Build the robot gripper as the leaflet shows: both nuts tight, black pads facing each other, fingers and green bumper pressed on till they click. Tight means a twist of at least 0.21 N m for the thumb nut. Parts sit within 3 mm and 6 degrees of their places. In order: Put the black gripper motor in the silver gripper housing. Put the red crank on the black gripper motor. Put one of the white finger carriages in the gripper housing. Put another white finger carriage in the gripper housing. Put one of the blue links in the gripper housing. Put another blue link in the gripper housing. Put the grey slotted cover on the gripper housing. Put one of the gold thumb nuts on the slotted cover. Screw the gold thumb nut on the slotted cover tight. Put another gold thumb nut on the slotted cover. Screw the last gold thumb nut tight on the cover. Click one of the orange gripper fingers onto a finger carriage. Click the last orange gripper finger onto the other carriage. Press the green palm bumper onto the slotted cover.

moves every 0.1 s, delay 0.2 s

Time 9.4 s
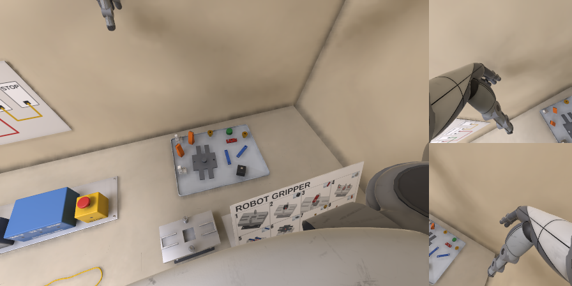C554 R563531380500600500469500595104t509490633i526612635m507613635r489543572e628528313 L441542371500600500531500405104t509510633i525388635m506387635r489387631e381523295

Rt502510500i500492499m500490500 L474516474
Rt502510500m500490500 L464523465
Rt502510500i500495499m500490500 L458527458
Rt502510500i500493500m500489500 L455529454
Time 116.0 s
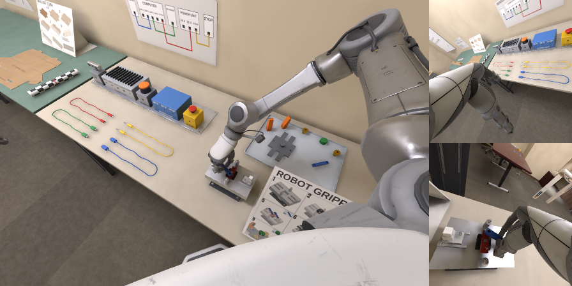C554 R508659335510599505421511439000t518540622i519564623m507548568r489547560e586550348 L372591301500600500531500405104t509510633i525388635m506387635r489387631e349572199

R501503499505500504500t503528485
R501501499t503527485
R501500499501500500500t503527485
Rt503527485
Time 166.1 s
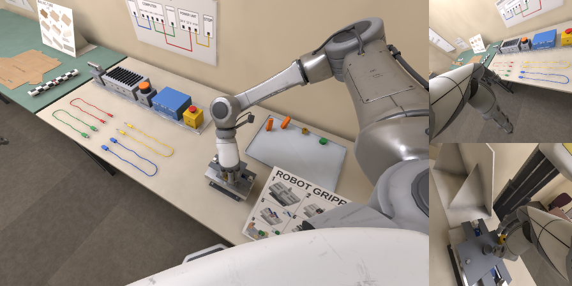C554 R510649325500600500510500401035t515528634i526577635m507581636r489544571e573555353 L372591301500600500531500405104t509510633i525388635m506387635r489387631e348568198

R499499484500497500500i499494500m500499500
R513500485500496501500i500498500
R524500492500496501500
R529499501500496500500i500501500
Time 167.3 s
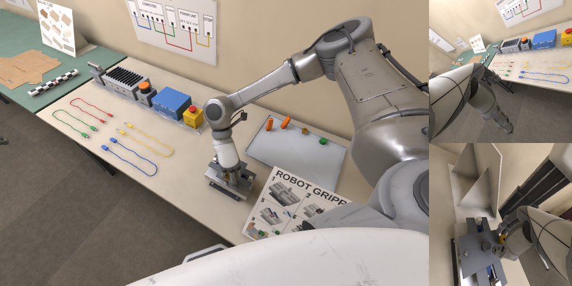C554 R509649325501600500527499404034t515528634i526576636m508580636r489544571e567555353 L372591301500600500531500405104t509510633i525388635m506387635r489387631e348568198

R501499484500497501500i499494499m500499500
R515500487500496500500
R525500496500496500500i500501500
R528499506500496500500i500501500m500501500
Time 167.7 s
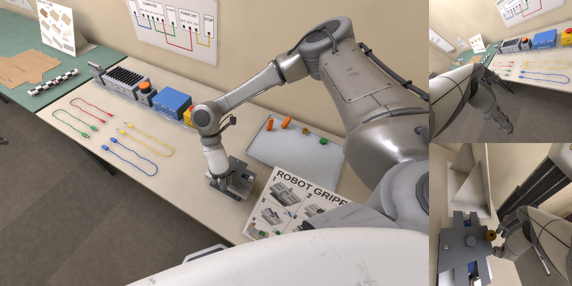C554 R506649319500600500532500405030t515527634i525574635m507573635r489544571e566554354 L372591301500600500531500405104t509510633i525388635m506387635r489387631e349568197

R523500514500496500500
R513500516500497500500t501508499
R498499515500497500500
R486499510500496499500t500501500
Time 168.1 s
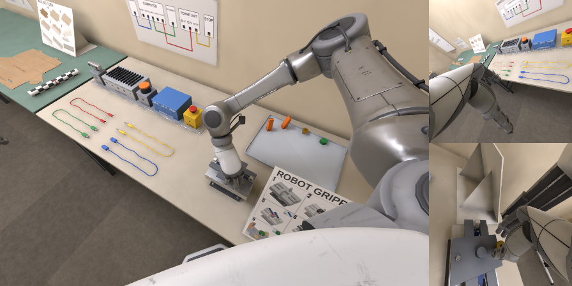C554 R515649323500600500538501407033t514526634i525574635m507574635r489544571e571553353 L372591301500600500531500405104t509510633i525388635m506387635r489387631e348568197

R477500500500496499500
R474500491500496500500
R480500484501496501500t500499500m499492498
R490500483501497501500i499495499m499494498
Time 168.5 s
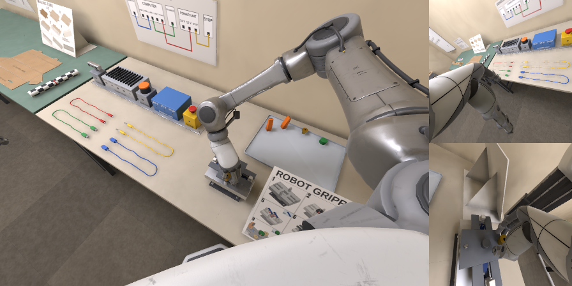C554 R509649325501600500543499410035t515528634i526577636m507580637r489544571e562554354 L372591301500600500531500405104t509510633i525388635m506387635r489387631e348568197

R506500493500497500500i499494499m500499500
R519499504500497500500
R517499506i500500501
R508500502500499500500i500501500m500501500
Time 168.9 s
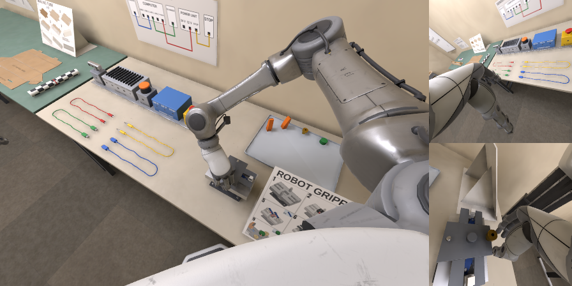C554 R507649321501600500548500412030t515527634i526574635m507573635r489544571e563554354 L372591301500600500531500405104t509510633i525388635m506387635r489387631e349568197

hold
hold
hold
hold
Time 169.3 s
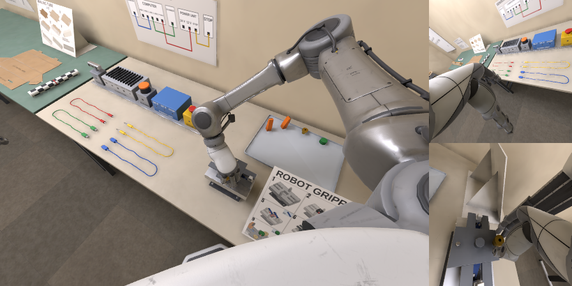C554 R510649322500600500549500413031t515527634i525574635m507574635r489544571e563554354 L372591301500600500531500405104t509510633i525388635m506387635r489387631e348568197

R495499494
R489499489
R495499488
R507500491
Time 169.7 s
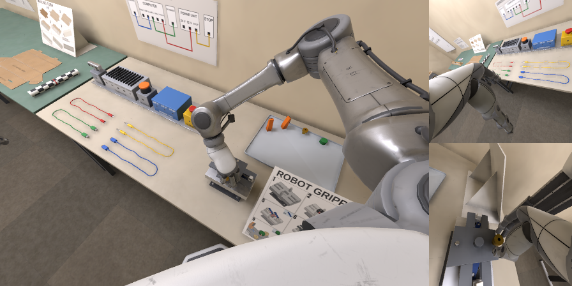C554 R508649321501600500549500413031t515527634i525575635m507574635r489544571e560554354 L372591301500600500531500405104t509510633i525388635m506387635r489387631e348568197

R519500500
R525500510e520493498
R522500516t501504500
R512500518t501508499
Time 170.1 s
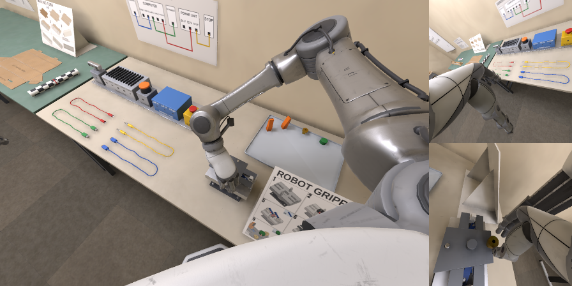C554 R511649319500600501549500413037t514521635i525575635m507574635r489544571e566553354 L372591301500600500531500405104t509510633i525388635m506387635r489387631e349568197

R497499514
R485499508t500501500
R477500498t500499500
R475500489
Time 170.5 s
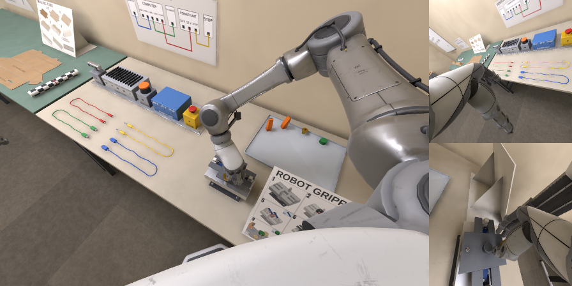C554 R513649326500600500549500413030t515528634i525575635m507575635r489544571e565553354 L372591301500600500531500405104t509510633i525388635m506387635r489387631e348568197

R481500483m499493499
R490499481i499495500m500495499
R504499485i499494500m500499500
R517499491500500501500i500498500
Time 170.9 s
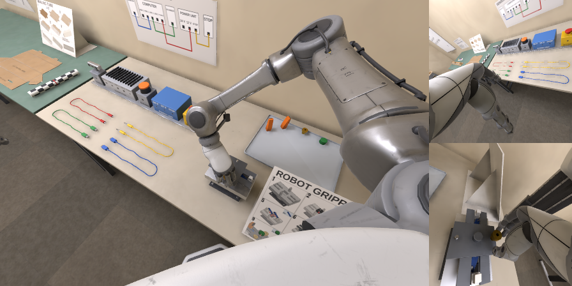C554 R505650321501600500549500413032t515527634i526577635m507574635r489544571e558555355 L372591301500600500531500405104t509510633i525388635m506387635r489387631e349568197

R525500501
R526500510i500501500
R521500516
R511500517t501507500
